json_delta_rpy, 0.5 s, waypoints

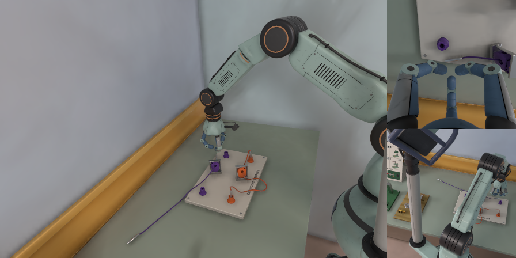R 557 92 864, 2 -2 -100, -8 100 -2, 17, tips 0 -18 132, 14 8 131, -14 8 132. Base. Camera -137 689 1460, 72 -51 -47, -62 -78 -10

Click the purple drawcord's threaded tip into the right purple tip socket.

{"arm": {"position": {"x": -3.7, "y": 6.4, "z": 1.6}, "rotation": {"roll": 0.4, "pitch": 0.8, "yaw": 39.5}, "grip": 0.13, "thumb": {"thumb_x": 0.0, "thumb_y": 0.2, "thumb_z": 0.7}, "index": {"index_x": 1.2, "index_y": 0.3, "index_z": 1.1}, "middle": {"middle_x": -1.7, "middle_y": 1.2, "middle_z": 0.9}}, "base": {"forward": -0.2, "left": 0.4, "turn_left": 0.0}}
